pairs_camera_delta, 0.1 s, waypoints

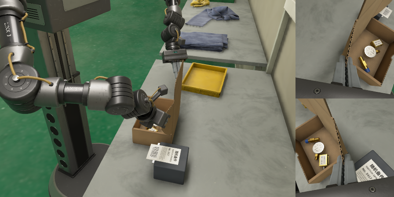R 55 77 883, 46 29 84, 76 36 -54, 2. L 139 -105 1149, 15 97 -17, -98 12 -16, 2. Base. Camera 750, 0 -82 -57

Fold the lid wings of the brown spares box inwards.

R: position x=-13 y=-7 z=+13 rotation rx=+0.6 ry=+14.8 rz=+8.8 grip=-2 | L: position x=-19 y=+5 z=-6 rotation rx=-0.6 ry=-14.0 rz=-10.4 grip=-2 | base forward=+1 left=+0 turn_left=+0.0
